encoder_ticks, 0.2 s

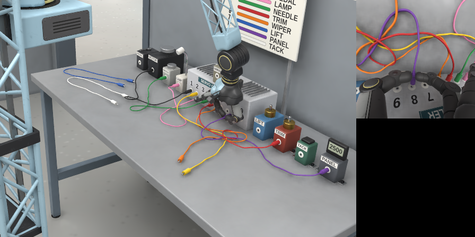R joints 5 77 -18 90 -93 -31 6, 742 -149 40, 21 21 -95, 9 97 23, 6, tips 0 -20 157, 30 126 156, 0 9 159, -30 126 155. Torso joints 806. Camera -596 -1159 866, 65 61 -45, 70 -72 4
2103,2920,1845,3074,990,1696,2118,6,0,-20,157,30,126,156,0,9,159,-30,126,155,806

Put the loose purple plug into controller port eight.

2104,2921,1845,3073,989,1696,2119,0,0,-11,152,30,127,155,0,-9,146,-30,126,155,806
